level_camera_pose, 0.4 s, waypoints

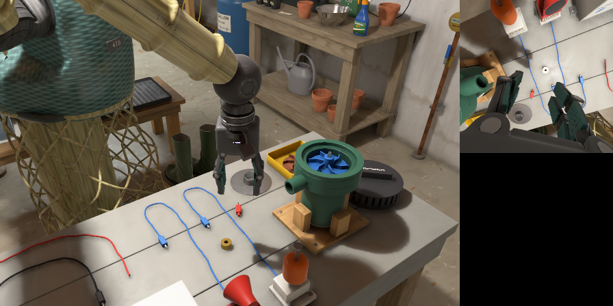R 7 499 606, 1 100 0, -100 1 9, 60. Camera 688, -1 57 82, 100 3 0
R502625402501600500400501509060

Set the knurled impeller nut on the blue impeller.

R494654399500600500400500510060
